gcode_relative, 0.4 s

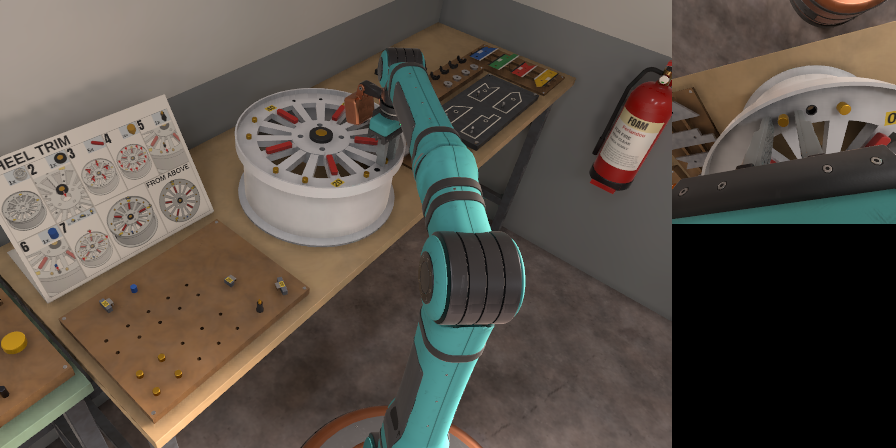R 499 -359 169, 0 -1 -100, -10 99 -1, 28. Base. Camera -105 459 919, 48 -53 -70, -69 -72 8

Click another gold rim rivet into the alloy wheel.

G91 G1 X-0.1 Y-0.1 Z9.2 A0.3 B0.0 C0.0 S27.7
